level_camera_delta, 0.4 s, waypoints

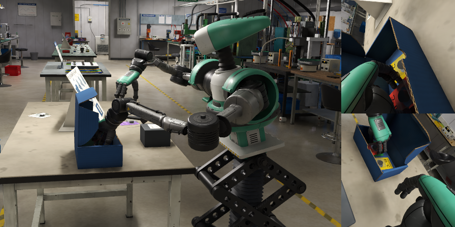R -174 325 1780, 0 100 0, -66 0 -75, 63, tips 15 8 125, 24 86 126, 7 85 126, -10 40 66, -21 39 59. L -247 457 1480, -31 94 -16, 43 -1 -90, 47, tips 16 -14 124, 24 -78 125, 6 -75 125, -10 -42 56, -22 -42 51. Base. Camera 494, 1 20 98, 100 -3 0

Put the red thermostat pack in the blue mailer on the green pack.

R500500500500500500499t500500500i500500500m500500500r500500499l500500500 L500500500500500500505t500503500i500497500m500497500r500501500l501501500 B500500500
